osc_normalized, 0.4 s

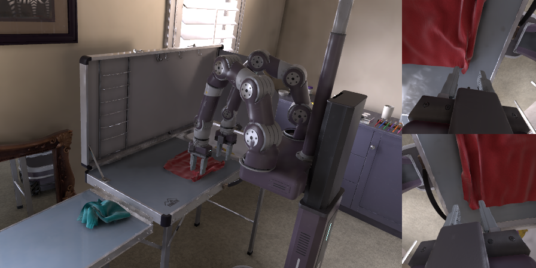R 364 -113 850, 0 0 -100, 100 -1 0, 43. L 368 94 849, 0 0 -100, -100 0 0, 42. Base. Camera -379 1268 1580, 50 -78 -37, -81 -57 11

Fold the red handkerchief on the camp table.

[0.270, -0.086, -0.027, 0.003, -0.006, 0.014, 0.16, 0.279, -0.007, -0.020, 0.000, 0.009, 0.012, 0.17, 0.000, 0.000, 0.000]
